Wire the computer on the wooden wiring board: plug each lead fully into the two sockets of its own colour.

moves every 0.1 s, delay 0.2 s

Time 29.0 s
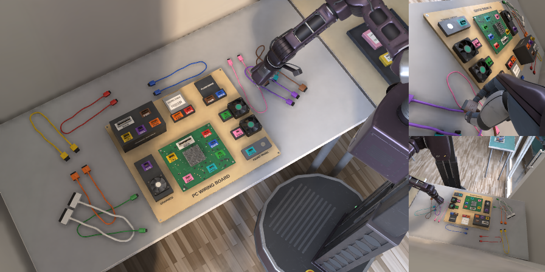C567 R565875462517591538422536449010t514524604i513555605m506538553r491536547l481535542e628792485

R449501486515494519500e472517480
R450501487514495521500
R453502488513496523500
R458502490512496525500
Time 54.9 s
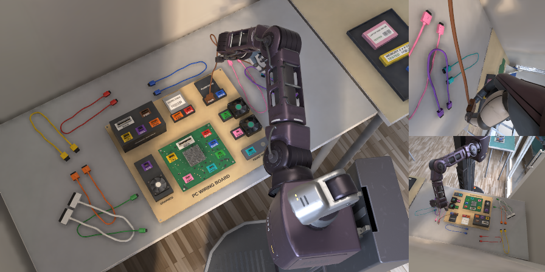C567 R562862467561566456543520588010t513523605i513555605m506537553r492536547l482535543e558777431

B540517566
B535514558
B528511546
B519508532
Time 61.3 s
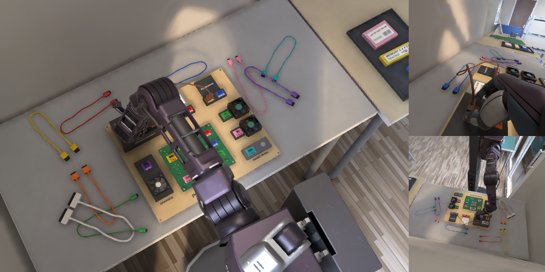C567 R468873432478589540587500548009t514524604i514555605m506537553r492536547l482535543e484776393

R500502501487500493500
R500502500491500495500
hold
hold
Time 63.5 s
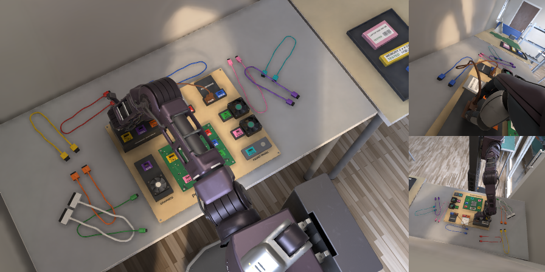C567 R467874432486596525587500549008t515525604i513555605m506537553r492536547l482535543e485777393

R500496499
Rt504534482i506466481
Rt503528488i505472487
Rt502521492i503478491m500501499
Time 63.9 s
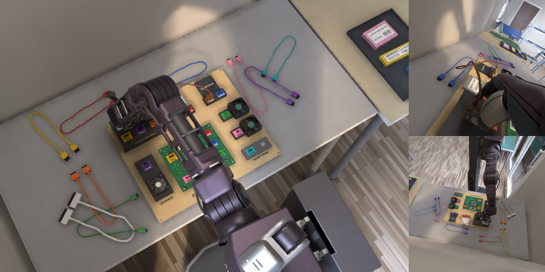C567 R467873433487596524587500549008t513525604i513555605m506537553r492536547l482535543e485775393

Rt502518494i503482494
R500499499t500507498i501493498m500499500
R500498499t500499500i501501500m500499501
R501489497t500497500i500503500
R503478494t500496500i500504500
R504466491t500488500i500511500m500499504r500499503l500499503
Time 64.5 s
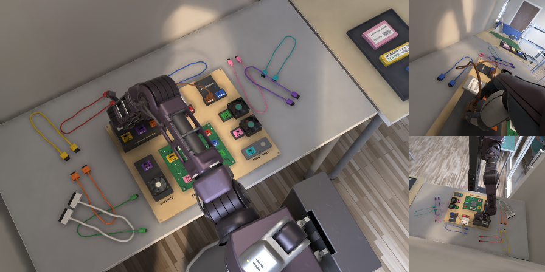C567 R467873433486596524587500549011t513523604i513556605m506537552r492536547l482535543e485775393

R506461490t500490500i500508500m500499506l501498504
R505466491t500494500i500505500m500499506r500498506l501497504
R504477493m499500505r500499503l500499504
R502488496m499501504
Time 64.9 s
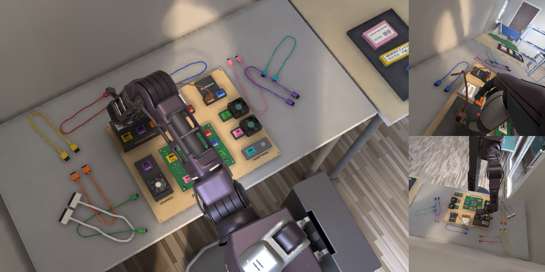C567 R469861430486596524587500549024t513514604i513565605m506536556r492535549l482534545e484762388

Rr500500502l500500502
Rr500499502
Rr500500502
R500497499t500504500i500495500r500500502l500500501
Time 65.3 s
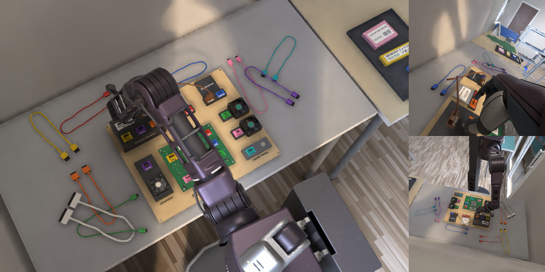C567 R470855428486596524587500549026t513513604i513566605m505537562r492534553l482533549e484756386

R499488499499502502500t500505500
R498479497497504504500t500504500i500496500
R493482492493510509500t500504500i500496500
R488492487490516514500t500499500i500499500
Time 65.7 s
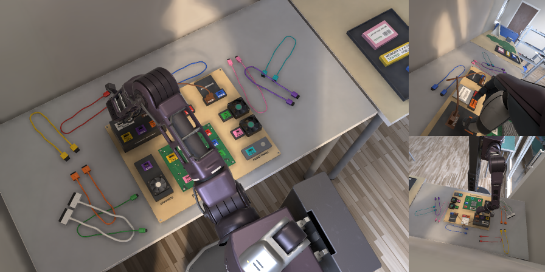C567 R469852428485596523588503547021t513516604i513562605m505537562r492534555l482533550e486752385

R482499483488521515500t499500500
R478501480487522515500
R476500478486523514500
R476499477486523512500
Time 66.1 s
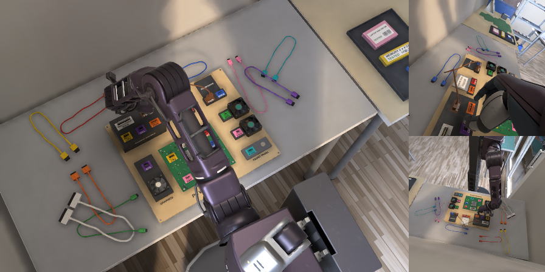C567 R463848423472595514594525523019t513517604i513561605m505537562r492534555l482533550e492751388

R477500477487523511500
R476501477488524511500
R476500477488525510500
R476500477488525510500
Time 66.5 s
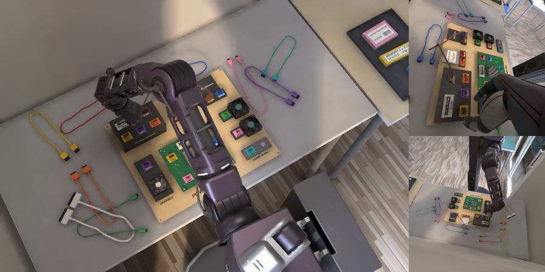C567 R454848414460591508591540490019t512517604i513561605m505537562r492534555l482533550e494754391

R476500477488525509500
R477500478488525509500
R478500479489525509500
R479500479489525509500
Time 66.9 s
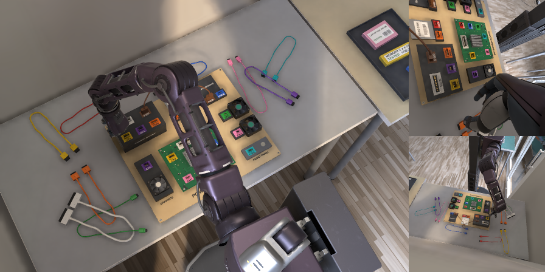C567 R442849404450586510571547447019t512517604i513561605m505537562r492534555l482533550e495759394

R480500479490526508500
R480500480490526508500
R481500480490526508500
R482500481491526508500
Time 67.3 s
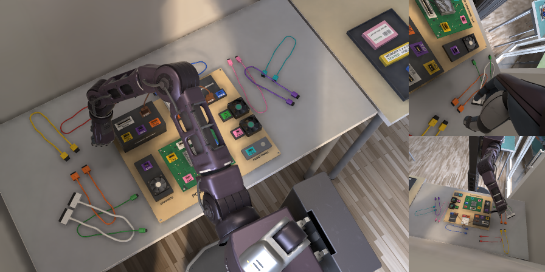C567 R433849396445582517539543419019t512517604i513561605m505537562r492534555l482533550e496761395

R482500482491527508500
R483500483492527509500
R484502483492527509500
R484504484492527508500
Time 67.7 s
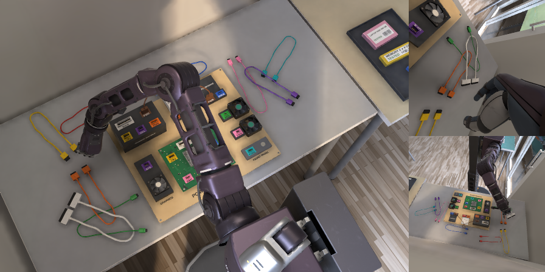C567 R426849390444579526506535407019t512517604i513561605m505537562r492534555l482533550e496761395

R485507484492527508500
R486510486493527509500
R487516487494526509500
R488524488494527508500
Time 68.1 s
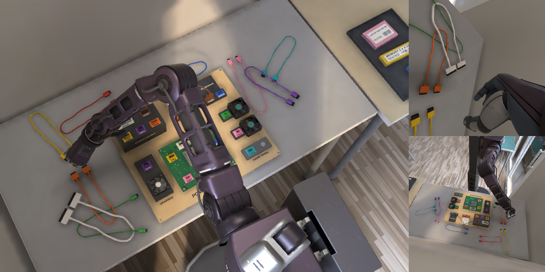C567 R419851384449576539465522409019t512517604i513561605m505537562r492534555l482533550e494763395

R490537490495527508500
R492547492495525508500
R495551494497519507500
R497550496498513505500
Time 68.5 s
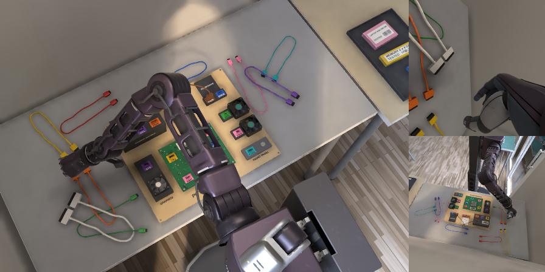C567 R415861380458575551430509429019t512517604i513561605m505537562r492534555l482533550e490778396

R499541498
R501531499
R501516499501500500500
hold
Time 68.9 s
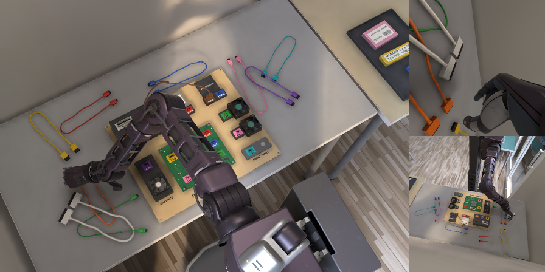C567 R413881378463575556417501444019t512517604i513561605m505537562r492534555l482533550e488800394

hold
hold
R501505499
R501511500499499501500
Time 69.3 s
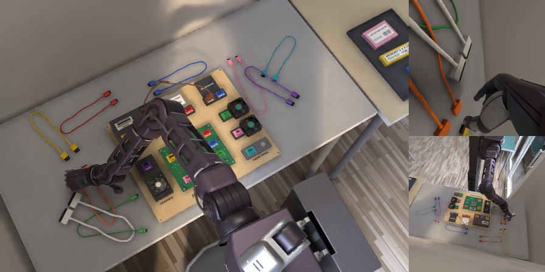C567 R413885378464574556417502444019t512517604i513561605m505537562r492534555l482533550e488803393

R501516500
R500518499499499500500
R500516499500499500500
R500512499
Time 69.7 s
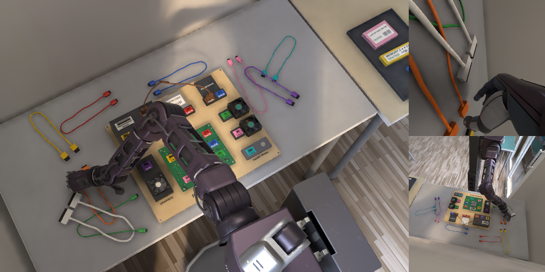C567 R413891378462575555418500443019t512517604i513561605m505537562r492534555l482533550e488808392

R499506502
R498502504
R497501506
R496501505
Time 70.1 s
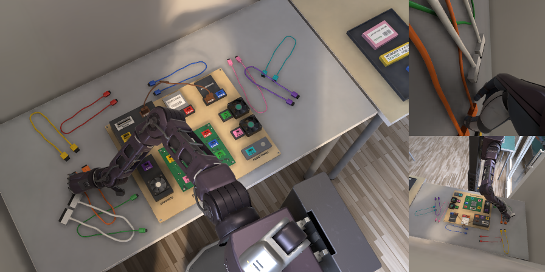C567 R413895379462574555418500443019t512517604i513561605m505537562r492534555l482533550e488811391

Ri500501500
R499501501500500500500
hold
Rt501500500
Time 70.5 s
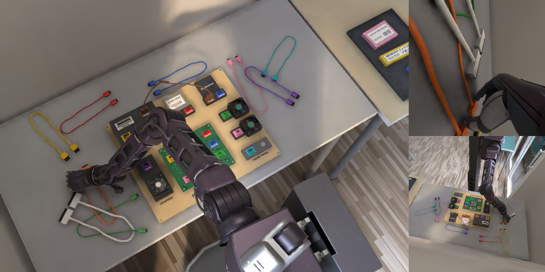C567 R412895381462574555418500443019t512517604i513561605m505537562r492534555l482533550e488812391

Rt501505500i500496500
hold
hold
Rt501505500i500495500
Ri500495500
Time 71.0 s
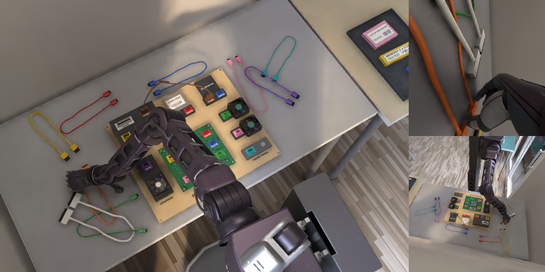C567 R412895381462574555418500443015t512520604i512560605m505537562r492534555l482533550e488812391

Rt501504500i501494500
Rt501504500i501494500
Rt501503499i501495499
Rt502511497i502487496m500500499r500500499l501500499
Rt502518494i503480493m500500497r500500497l501500498
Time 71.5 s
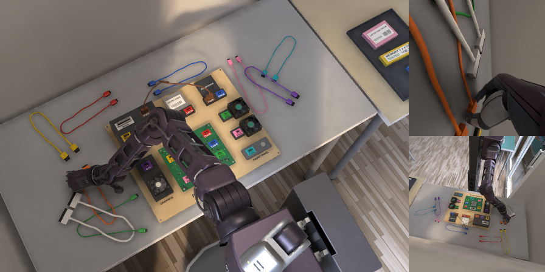C567 R412895381462574555418500443011t512523605i512557606m505537562r492534555l482533550e488812391

R500500499t503520493i504479492
R500497499t503521493i504479493m500500497l501500498
R501494499m500500497r500500498l500500498
R501489499t502517494i502482494r500500498
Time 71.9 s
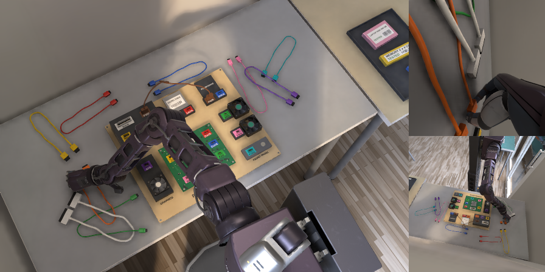C567 R412895381462574555418500443009t512524604i513555605m505537560r492534553l482533548e488812391

R500486499t501511497i499489497m500500497r500500498l500500498
R500489499t502509498i499491497r500500498
Rm500500498r500500498l500501498
Rm500500498r500500498
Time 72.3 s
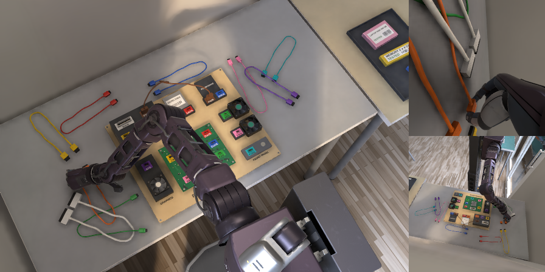C567 R412890381462574555418500443010t512524604i514556606m505537556r492533551l482533546e488808392

Rl500501498
R500497499
R501485499m500501499r499501499l500501499
R501471500500500502500
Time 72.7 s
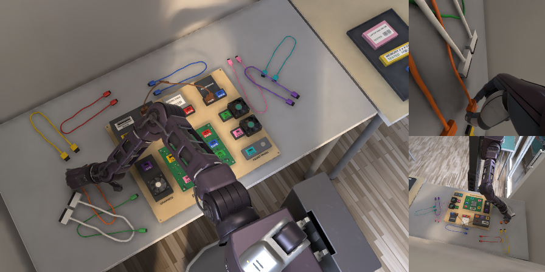C567 R412890381462574555418500443010t513523605i513555605m505537554r492533549l482534544e488807392

R500458499498500510500
R500451498495501518500
R501454497494502524500t501512497i501490498r500501499
R502461497493502527500t501514496i501488497
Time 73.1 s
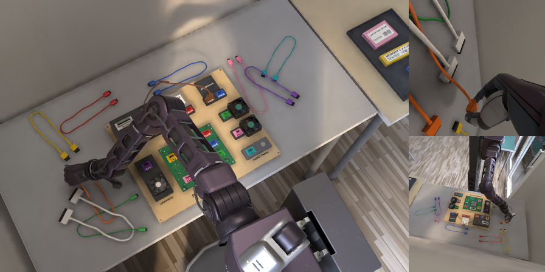C567 R412879381458573554418495443011t513523605i513555605m505538553r491534548l482535543e488799395

R503470498493503528500t502516495i502486496
R505476499493504528500t502517494i503483494r500501500
R506482500493506528500t502519493i503481493
R507486500493506527500t502520493i503479492
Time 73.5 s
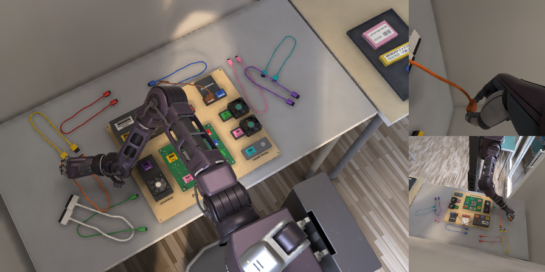C567 R412862380436558549424461448010t513524604i513556606m505538553r491535547l482535543e489791396

R506491500494506522500e507528499
R505495498495505517500e517535501
R506496502496505515500t502518494i502483494e525538502
R508495505495506516500t502517495i502484495e529541499
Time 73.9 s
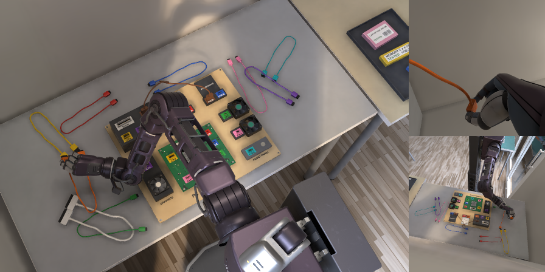C567 R413855380421536550442429460010t513524604i513555605m505538553r492536547l482535543e493804396

R509494505493508521500t502515496i502486496r500501499e533552492
R510495505492510524500t502517495i503484495e535561482
R512496505491511525500t502519493i503482493e533563472
R513497505490511525500t502521492i503479492e527559463
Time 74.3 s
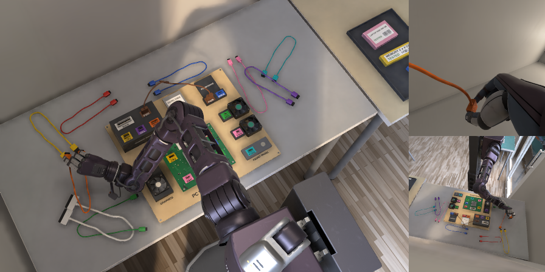C567 R416853382419522554456415470010t513524604i513555605m505538553r492536547l482535543e502817395

R514498505490511524500e521554457
R514498506489511524500t502519494i503482494e514548452
R515498507489512523500t502517495i503484495e508542448
R516498508488512523500t502518494i503483494e502535445
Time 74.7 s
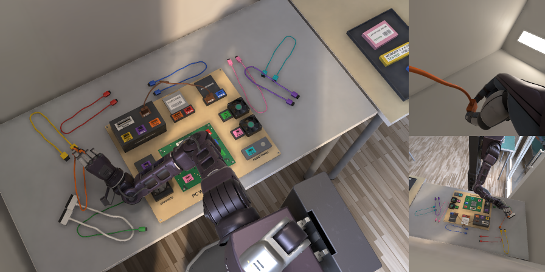C567 R422851385425503566486402488009t513524604i512555605m505538553r492537547l482535543e514842381

R518499509487512522500t502520493i503481493e497528445
R519499510487513522500t501518494i502483494e493522446
R520499511486513521500t502520493i503481493e489515450
R522499513485513521500t502518494i503483494e487510455
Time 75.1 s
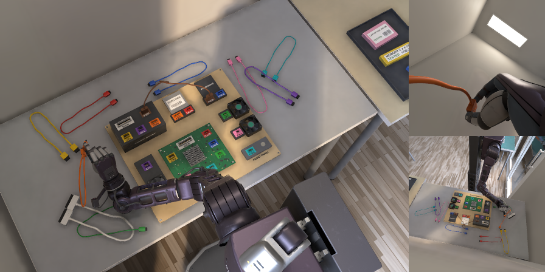C567 R429850389438493578518402506010t513524604i513555605m505538553r492537547l482535543e517857359

R523499514484513521500t502520493i503481493e486506461
R524500515484513520500t502521493i503480493e486503465
R525500516483512519500e486500467
R527500517482512519500t502519494i503482494e486498466
